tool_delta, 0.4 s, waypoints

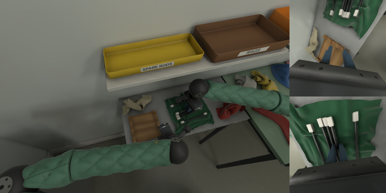R 236 728 360, 0 100 0, -42 1 91, 11. L 79 673 217, -8 78 61, 37 60 -71, 34. Base. Camera 748, -2 85 52, 100 3 0

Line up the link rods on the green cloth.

R499504503500501500501 L500498504500500500500 B500500500
